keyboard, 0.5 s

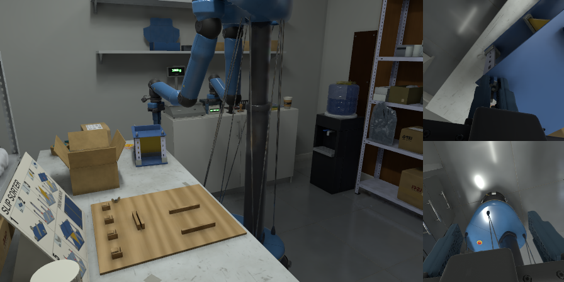R 19 385 2040, 0 100 0, 94 0 35, 94. L -325 392 1728, 0 100 1, -59 0 -81, 13. Base. Camera 573, 0 28 96, 100 0 0

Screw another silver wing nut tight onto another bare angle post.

L> d1 e2 z30
